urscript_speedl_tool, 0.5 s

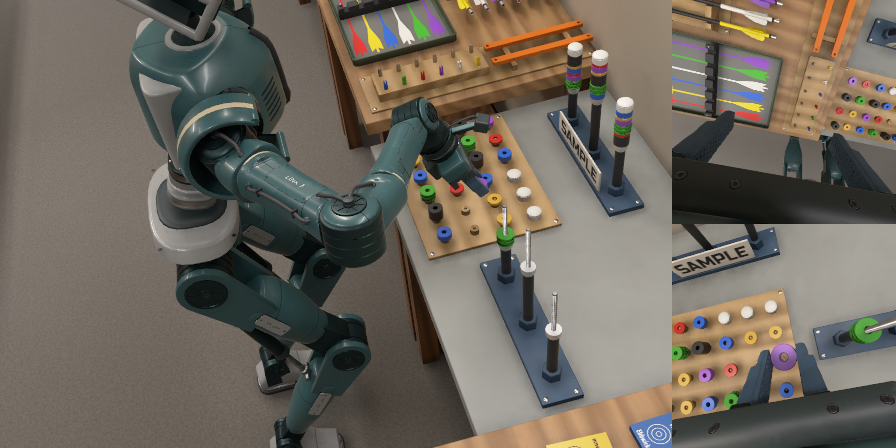R 82 1105 1125, 47 87 11, 21 1 -98, 28. L 27 873 1670, 0 100 0, 21 0 -98, 110. Base. Camera 2049, -11 72 69, 99 16 0

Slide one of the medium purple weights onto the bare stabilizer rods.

speedl(in_tool([0.069, 0.179, -0.090, -0.01, -0.01, -0.01]), a=5) # right
rq_move(216) # right
speedl(in_tool([0.000, 0.000, 0.000, 0.00, 0.00, 0.00]), a=5) # left
rq_move(0) # left
set_base([0.000, 0.000, 0.000])
